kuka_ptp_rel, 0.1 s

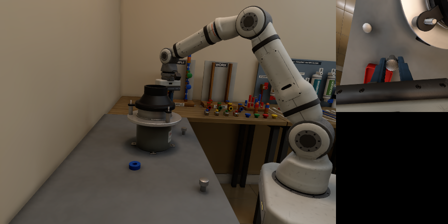R joints 19 29 86 0 65 -161, 604 -190 950, 0 1 -100, 63 78 1, 25. Torso joints 393. Camera 268 748 1175, 32 -91 -25, -94 -34 6

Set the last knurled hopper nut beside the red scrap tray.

PTP_REL {A1 0.37, A2 1.28, A3 1.45, A4 -0.52, A5 -2.59, A6 0.53}
GRIP(0.0)
